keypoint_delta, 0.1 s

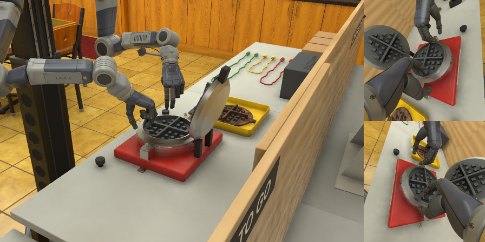R -120 561 1026, 1 100 0, 84 0 54, 25, tips 15 27 124, 23 67 125, 6 67 126, -10 41 61, -22 40 56. L -36 557 1190, 0 100 0, -19 0 98, 39, tips 15 -20 124, 24 -74 126, 7 -75 125, -10 -41 61, -22 -40 55. Base. Camera 1484, 1 47 88, 100 -3 0

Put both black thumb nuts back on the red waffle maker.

R477496489488501482514500517t500489500i500510500m500510500r500500502l501500502 L498500521488500503511500495t500504500i500496500m500497500r500502504l501500502 B500500500
